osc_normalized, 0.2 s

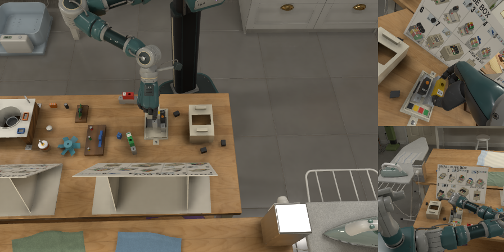R 440 -354 97, -1 0 -100, 92 -39 0, 26, tips 15 18 124, 16 73 125, 6 45 62, -10 42 57, -22 42 51. Base. Camera 1096 -512 1172, -44 21 -87, 38 92 2

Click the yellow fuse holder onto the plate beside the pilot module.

[0.016, 0.040, -0.064, 0.005, -0.006, 0.055, 0.78, 0.000, 0.000, 0.000, 0.000, 0.000, 0.000, 0.000, 0.000, 0.000, -0.006, 0.004, -0.005, 0.000, 0.000, 0.000, 0.000, 0.000, 0.000]
